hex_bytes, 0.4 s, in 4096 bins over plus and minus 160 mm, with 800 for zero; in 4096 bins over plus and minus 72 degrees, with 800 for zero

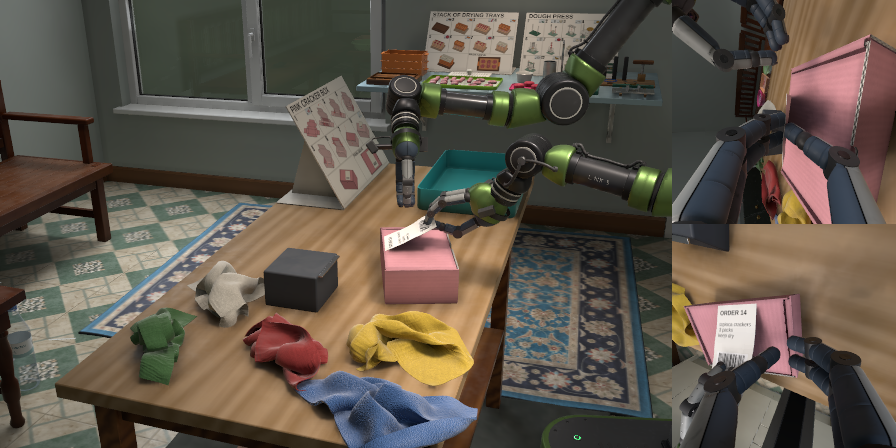R 139 550 1520, 0 95 -30, 2 30 95, 7, tips 0 -13 145, 12 12 147, -12 12 146. L 184 559 1419, -88 38 28, 40 92 0, 0, tips 0 7 144, 12 -5 147, -12 -5 146. Base. Camera 1466, -1 37 93, 100 2 0

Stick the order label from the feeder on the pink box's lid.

7DC65A8AE8038097EEEFA8008008008008008008008008007F09378366D68067B9FF5800800800800800800800800800800800800
